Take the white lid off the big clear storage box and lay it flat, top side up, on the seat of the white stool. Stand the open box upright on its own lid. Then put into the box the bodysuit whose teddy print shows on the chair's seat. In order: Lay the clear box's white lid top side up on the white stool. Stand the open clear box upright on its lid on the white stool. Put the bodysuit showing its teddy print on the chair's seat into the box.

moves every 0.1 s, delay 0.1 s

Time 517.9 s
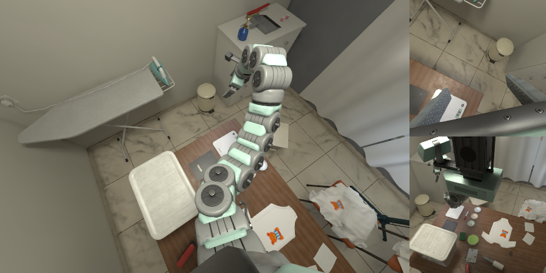C568 R528642378481592534532473591110e544598304 E469569

hold
B500498503
B499491511
B498482523
B498473535
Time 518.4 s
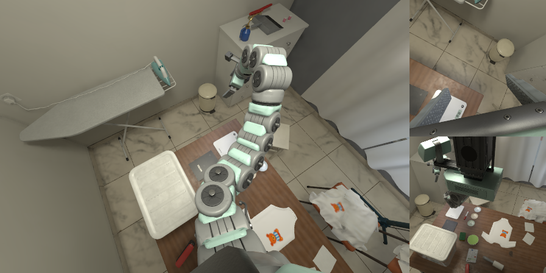C569 R528642378481592534532473591110e544598303 E469569

B498465545
B498457553
B497451561
B497446568
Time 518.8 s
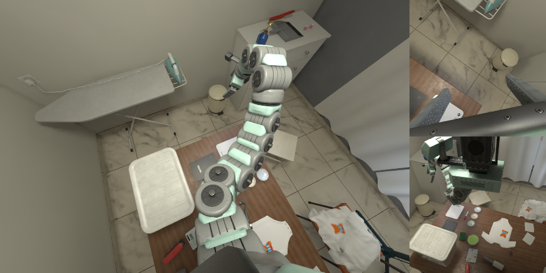C569 R528642378481592534532473591110e544598302 E469569

B498443573
B498441576
B498440577
B498440576
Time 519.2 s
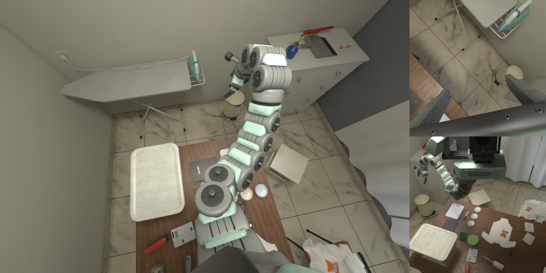C569 R528642378481592534532473591110e544598302 E469569

B498441574
B498444571
B498449565
B498455558
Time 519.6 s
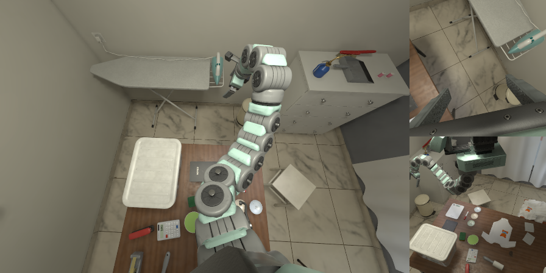C568 R528642378481592534532473591110e544598302 E469569

B498462550
B498469540
B498477529
B499486518
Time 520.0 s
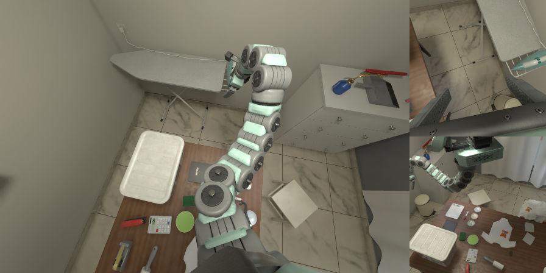C568 R528642378481592534532473591110e543598303 E469569

B499494508
B496496507
B490493515
B483486527
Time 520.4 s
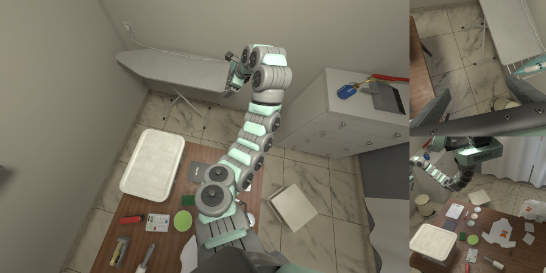C568 R528642378481592534532473591110e544598304 E469569

B476479539
B470473549
B465469557
B461465564
